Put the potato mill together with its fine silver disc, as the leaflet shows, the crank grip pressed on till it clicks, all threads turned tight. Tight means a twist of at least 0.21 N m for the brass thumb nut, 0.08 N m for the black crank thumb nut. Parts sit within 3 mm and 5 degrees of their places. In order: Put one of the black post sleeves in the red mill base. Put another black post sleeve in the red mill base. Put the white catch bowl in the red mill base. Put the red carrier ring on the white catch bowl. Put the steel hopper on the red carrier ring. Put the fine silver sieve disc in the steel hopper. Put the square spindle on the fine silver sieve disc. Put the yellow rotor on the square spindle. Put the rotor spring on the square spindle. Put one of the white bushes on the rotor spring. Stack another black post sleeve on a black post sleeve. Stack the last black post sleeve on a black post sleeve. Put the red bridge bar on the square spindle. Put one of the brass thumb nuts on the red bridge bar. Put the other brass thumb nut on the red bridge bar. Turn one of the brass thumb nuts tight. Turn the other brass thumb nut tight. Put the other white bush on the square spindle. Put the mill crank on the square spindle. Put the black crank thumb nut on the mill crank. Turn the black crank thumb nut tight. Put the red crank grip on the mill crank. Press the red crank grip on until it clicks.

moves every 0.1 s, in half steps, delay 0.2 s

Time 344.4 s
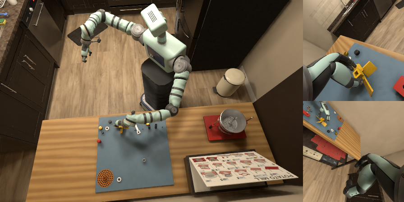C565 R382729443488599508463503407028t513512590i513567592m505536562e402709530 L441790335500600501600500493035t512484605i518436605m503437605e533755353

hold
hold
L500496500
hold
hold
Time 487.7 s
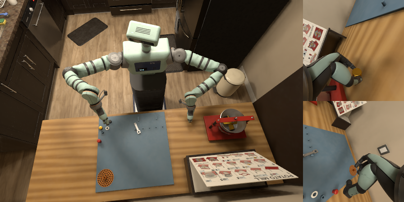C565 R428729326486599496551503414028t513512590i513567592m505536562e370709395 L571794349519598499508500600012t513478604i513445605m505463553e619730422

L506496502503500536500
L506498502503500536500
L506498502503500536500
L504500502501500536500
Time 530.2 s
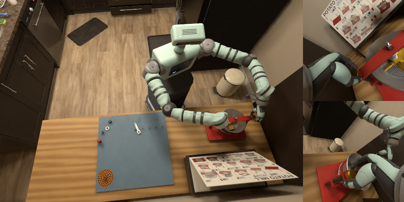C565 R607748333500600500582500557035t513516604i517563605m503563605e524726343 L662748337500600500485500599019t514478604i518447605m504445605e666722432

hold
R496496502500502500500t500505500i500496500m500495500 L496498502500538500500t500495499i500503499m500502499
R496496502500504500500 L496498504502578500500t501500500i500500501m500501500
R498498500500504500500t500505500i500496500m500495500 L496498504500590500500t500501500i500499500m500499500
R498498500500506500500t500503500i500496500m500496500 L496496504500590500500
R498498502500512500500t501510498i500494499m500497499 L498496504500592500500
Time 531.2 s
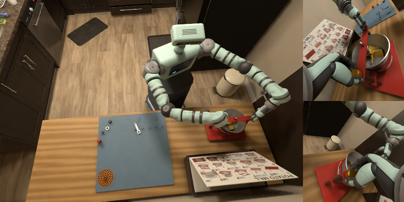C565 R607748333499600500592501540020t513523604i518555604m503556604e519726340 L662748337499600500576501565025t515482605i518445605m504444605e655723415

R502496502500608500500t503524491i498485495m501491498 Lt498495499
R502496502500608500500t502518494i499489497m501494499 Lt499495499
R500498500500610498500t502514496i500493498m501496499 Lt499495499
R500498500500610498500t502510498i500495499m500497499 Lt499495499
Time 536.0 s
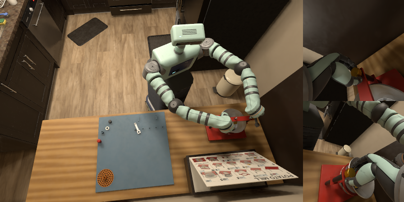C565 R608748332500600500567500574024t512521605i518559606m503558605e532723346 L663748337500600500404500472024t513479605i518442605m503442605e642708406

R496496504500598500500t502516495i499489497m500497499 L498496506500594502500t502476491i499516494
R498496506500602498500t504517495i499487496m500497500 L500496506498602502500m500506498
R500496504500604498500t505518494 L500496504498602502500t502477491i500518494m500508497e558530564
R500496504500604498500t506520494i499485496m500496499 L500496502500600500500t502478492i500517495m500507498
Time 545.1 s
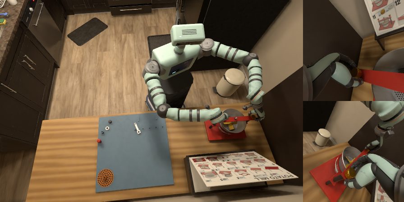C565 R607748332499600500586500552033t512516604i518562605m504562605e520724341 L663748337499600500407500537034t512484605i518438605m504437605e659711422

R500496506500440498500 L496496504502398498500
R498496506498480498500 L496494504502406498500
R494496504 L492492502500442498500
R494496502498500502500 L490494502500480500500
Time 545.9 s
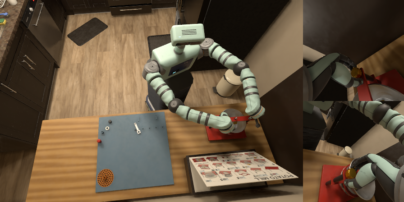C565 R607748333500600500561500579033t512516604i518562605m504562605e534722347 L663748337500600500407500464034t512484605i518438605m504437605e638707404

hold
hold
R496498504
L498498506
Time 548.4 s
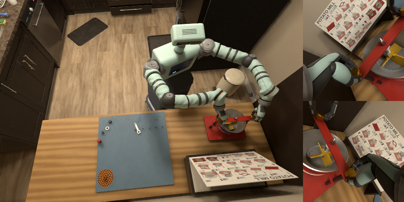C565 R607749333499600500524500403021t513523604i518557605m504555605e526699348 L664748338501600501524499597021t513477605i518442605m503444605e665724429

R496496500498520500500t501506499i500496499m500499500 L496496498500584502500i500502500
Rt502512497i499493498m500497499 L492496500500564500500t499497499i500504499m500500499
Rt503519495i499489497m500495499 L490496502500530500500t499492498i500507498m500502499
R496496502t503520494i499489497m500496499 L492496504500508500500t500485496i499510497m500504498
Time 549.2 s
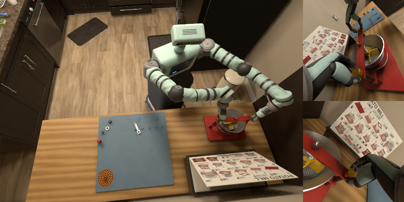C565 R607748333500600499498499400020t512523604i518557605m503554604e532695353 L664748337500600500578500562020t511477604i517443605m503446604e652720413

Rt500502500i500498500m500499500 L494498502500498500500t500496499i500502499
R496498500502496500500t500501500i499500500m500500499 L494498502500494500500t500500499i500499500m500500499
R496498502502486500500t500500499i500501500m500501500 L494496504500484498500t500501500i500498500m500498500
R496498502500472498500t500499500i500502500m500503500 L494496504500472498500t500501500i500498500m500497500
R498498502500440498500t500498500i500503500 L496496504500442500500t500501500i500497500m500496500
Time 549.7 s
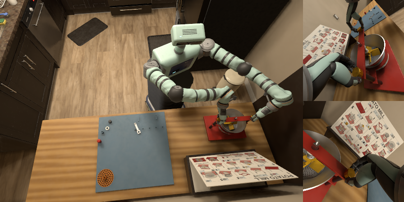C565 R607748333499600500502500400022t512521604i518558605m503554604e531696352 L664748337500600500574500567023t511480604i518442605m503446603e655722415

R496496502500410500500t500495500i500505500m500506500 L496498504500414500500t501502500i500497500m500496500e552506571
R496496500500398500500i500503500m500506501 L496498504500402500500i500499500
R496496500500396498500 L496496504498400502500
R496498500500394498500 L496496502498400502500t500502500i500499500m500498501
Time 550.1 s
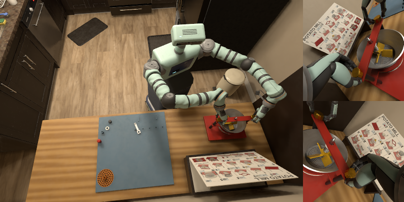C565 R607748333499600500558501419031t512517604i518562605m503560605e518705343 L663748337501600501525499597028t511481604i518439605m503442604e665723429

R498498498502394500500 L498498502500400500500t501502500m500498501
R500498498502396500500 L498496500500398500500m500497501
R500498500500396498500 L498496500498398500500
R498498502500396498500 L498496502500398500500
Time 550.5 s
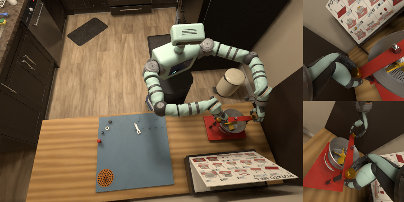C565 R607748333499600500599501485033t512516604i518562605m503562605e512718339 L663748337500600501451499587031t512483604i518438605m503439605e665715431

R498498502500396500500 L498494504500398500500
R500498502500396500500 L498494502500398500500
R500496504500402498500 L496496502502398498500
R500496506500438498500 L496496504502398498500
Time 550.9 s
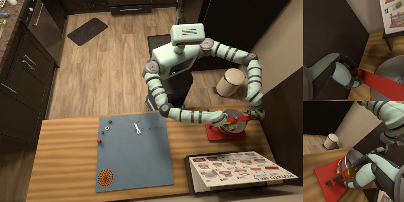C565 R607748332500600500574500567033t512516604i518562605m503562605e525724343 L664748337499600500402499519032t512483604i518438605m503438605e655708419

R498498506 L496494504500406500500
L492492502500442500500i500499500
L490494502500480498500
R496496504498500500500
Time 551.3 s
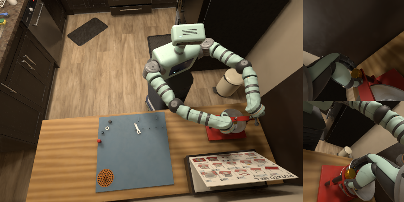C565 R607749333500600501561499579033t512516604i518562605m503562605e534722347 L663748337500600500406500465033t512483604i518438605m503438605e639707405

hold
hold
L498498504
hold
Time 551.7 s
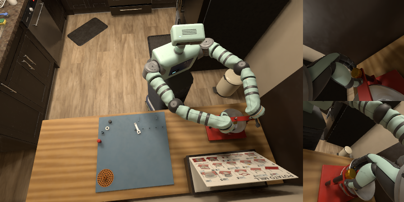C565 R607748333500600500561500579033t512516604i518562605m503562605e534722347 L663748337501600500406500465033t512483604i518437605m503438605e638707405

Rt501505500i500495500m500495500 Lt500496500i500504500m500504500
R498496502500504500500 L498496504500502500500
R498496502500510500500i500495500 L498496504500510500500t500496500m500504500
R496498504500518500500t500503499i500497499 L498498504500520500500t500497500i500503500m500503500
R496498502500542500500t501516496i499488497m500495498 L498498504500542500500t501490498i500506499m500503499
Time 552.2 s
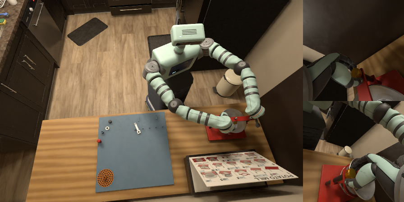C565 R607748333500600500563500578026t513520604i518559606m503558605e533722347 L663748337500600500406500467027t513480604i518441605m503441605e640706405

R496498502500576500500t503527490i499481493m500491496 L498498504500572502500t503474491i499516495m500508497
R496496502500598500500t504530488i499478492m500490496 L498496504500594502500t505461480i499525490m501513495
R498496502500604500500t504527488 L500496504500600500500t505462479i499526489m501513495
R498496502500606498500t503523491i499482493m501493497e452474489 L502494502500602500500t504465481i499525489m501513495
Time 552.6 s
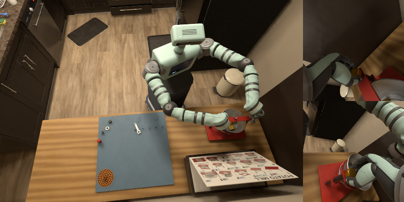C565 R607748333499600500593501536019t512525603i518557605m503555604e519724340 L663748337500600500401500517019t514476604i517444605m503445604e653708416

R498496502500606498500t503517494i499486495m501496498 L502496502500602502500t503470486i499521492m500511496
R498496502500604498500t502510497i499491497m501498499 L500496500498602502500t502476491i498516495m500508498
R496498502500604500500t502506498i499493498m500499500 L500496500498602502500t502483495i496511497m500505499
R496498502500604500500t502503499i499495499m501500500 L500496500498602500500t501488497i497507498m500503499
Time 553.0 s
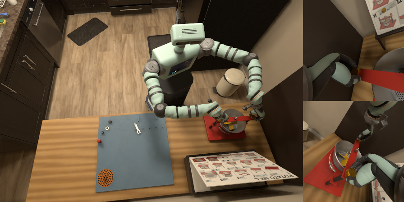C565 R607749333499600500594501467019t512524604i518557605m503555604e512714339 L663748338500600501434499575018t513476604i521445605m503445604e664715429

R498496500500604500500t501502500i499496499 L500496500500602500500t501492498i498505499m500502500
R496496500500606500500t501504500i499494499m500499500 L500496500500602502500t499494498i499504499m501500500
R496496500500606500500t501511497i499490497m500498499 L498496498500602502500t498496499i500503499m501499500
R496496502498580500500t501513496m500497499 L498496498498596502500t498497499i500502499
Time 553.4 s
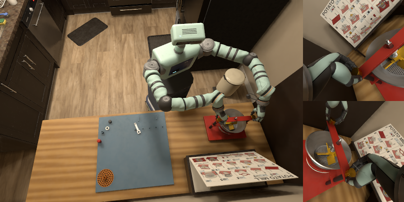C565 R607749333499600501543501410022t513522604i518557605m504556605e524701347 L663748338501600501505499600020t515477604i518443605m503446605e666722431

R496496502498538498500t501506498i500495499m499500500 L496496498498588502500t497498500m500499500
R496496500498510498500t501507498i500494499 L494496500500578500500t498497499i500504499m500501500
Rt502510497i500492498m500499499 L490496502500548498500t498493498i500508498m500502499
R496496502500500500500t502509498i500494499m500499500 L490496504500518500500t500487497i500511498m500504499
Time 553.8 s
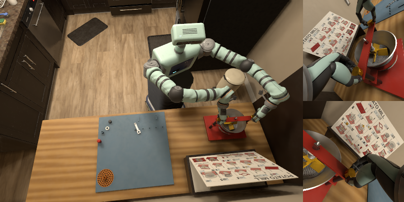C565 R607749333500600500497500400021t512522604i517557605m503555604e532696353 L664748337500600500568500573022t513478604i518442605m504444605e655721416

Rt502512497i500493498 Lt502485496
Rm500499500
Rt502509498i499494498 Lt503490498i499507498m500501500
R496496500500498500500t501503500i500498500m500499500 L492496504500498498500t501497499i500503499
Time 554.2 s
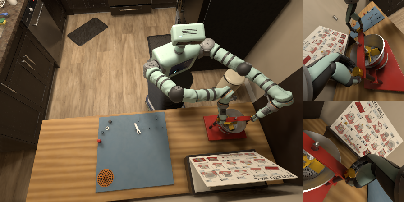C565 R607749333500600500497500400021t512522604i518556605m503555604e532696353 L664748337499600500578501562019t511477604i518443605m504447604e652720413

R496496500500494500500t500499500i500501500m500501500 L494496504500494498500t500501500i500499500m500499500
R496496502500486500500t500499500i500501500m500502500 L494496504500486500500t500501500m500498500
R496498502500474500500t500498500i500502500m500503500 L494496504502474500500t500501500i500498500m500497500
R496498502502444500500t500498500i500502500m500503500 L496496504502444500500t501502500i500497500m500497500
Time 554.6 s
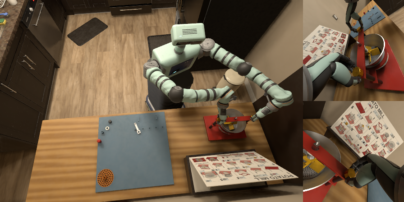C565 R607748333500600500503500400023t512521604i518558605m503555604e531696352 L664748337500600500575500566022t510479604i518442605m504446604e654721415

R496498500502414500500t500497500i500503500m500503500 L496498504500414500500t501504500i500496500m500494500
R496496500500400498500 L494498504498402500500t502504500m500494500e546492569
R496496500500396498500i500502500m500502500 L496496504498400500500
R496496500500396498500m500503500 L496496502498400502500m500497501
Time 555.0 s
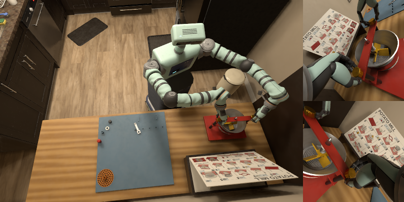C565 R607749333499600500557501418029t512518604i518561605m503559604e519705343 L664748337501600501527499596030t511482604i518438605m504440605e665722429

R498498500502396498500t500499500i500501500m500503501 L496496502498400502500
R498498500502394500500 L498498502500398500500
R498498500500394498500 L498496502500398500500
R498498500500396498500t500499500 L498496502500398500500
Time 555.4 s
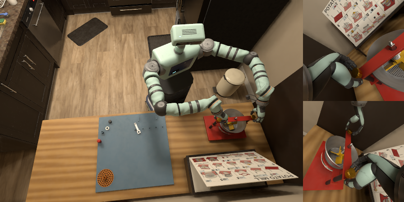C565 R607748333499600500598501483032t512517604i518562605m503562605e512719339 L663748337500600500453500588033t512484604i518438605m504437605e665715431

R500498502500396500500 L498496500500398500500
R500498502500396500500 L498494502500398500500
R500496504500400498500 L496496502502398498500
R498496506500434498500 L496496502502398498500
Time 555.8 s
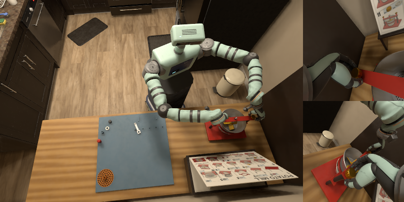C565 R607749332500600500581500558033t512517604i518562605m503562605e525724343 L664748337499600499405499530033t512484604i518438605m504437605e655708419

R496498506498476500500 L496494504500404500500
L492492504500438500500
R496496502
hold
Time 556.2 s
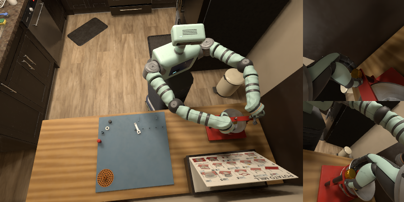C565 R607749333501600501561499579033t512517604i518562605m503562605e533722347 L664748337500600500406500466033t512484604i518438605m504437605e639706405

L498498506500500500500
hold
L498498502
hold
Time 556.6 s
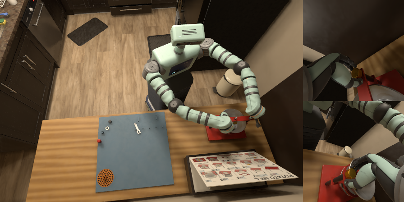C565 R607748333500600500561500579033t512517604i518562605m503562605e534722347 L663748337500600500406500465033t512484604i518438605m504437605e638706405

hold
Rt501501501i500498500m500498500 L498496504500502500500t501498500i500503500m500503500
R496496504500504500500t501504500i500495500m500495500 L498498506500504500500t501495500i500505500m500505500
R496496504500514500500 L498498506500514500500i500505500m500505500
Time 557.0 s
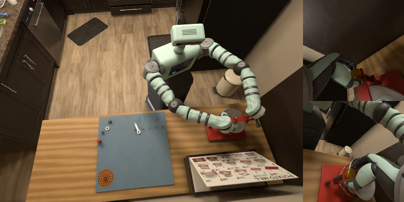C565 R607749333500600500561500579033t512517604i518562605m503562605e534722347 L663748337500600500406500465033t512483604i518438605m504438605e638706404

R498498502500530500500t500501500i500499500m500499500 L498496504500528500500t500496500i500504500m500504500
R496498502500560500500t501512498i499493498m500497499 L498496504500558500500t501490498i499508498m500504499
R496496502500588500500t503528490i499482494m501492497 L498498504500586500500t502476492i499516495m500508497
R496498502500602500500t505540479i499472488m501486494 L498496504500598500500t503471489i499519493m500510496
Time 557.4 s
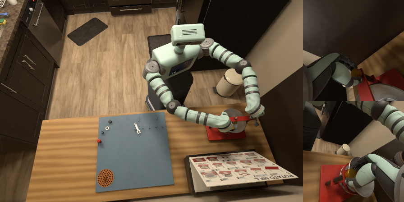C565 R607748333500600500580500561024t513521604i518558605m503558605e525724343 L663748337500600501401500490023t513479604i518444605m504443605e646706410

R498496502500606500500t504532484i499476490m500488495 L500496504500602502500t502473489
R498496500500604498500t502526488i499479492m500490496 L500496502500602502500t500477491i499517494
R498496500500604498500t502521491i498484494m500493497 L502496502498602502500t498484495i499512496m501506498
R498496502500604500500t502515495i495489497m501496499 L502496502498600502500t497489497i499509498m501504499
